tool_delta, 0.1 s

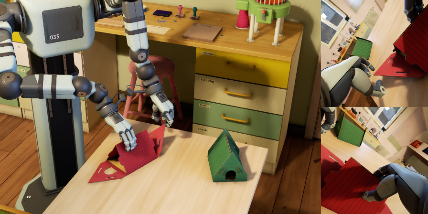R -99 975 1401, 23 97 -11, 57 -22 -79, 41, tips 12 7 105, 17 59 105, 3 62 106, -11 64 102. L 13 975 1524, 1 100 -1, -71 1 70, 19, tips 14 -17 91, 14 -61 91, 6 -36 62, -8 -33 56. Base. Camera 1046, 0 51 86, 100 -1 0

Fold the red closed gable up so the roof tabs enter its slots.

R500500500500500500498t500502500i500499500m500499500r500501500 L500500502500500500499t499501500i500502500m500500500r500500500
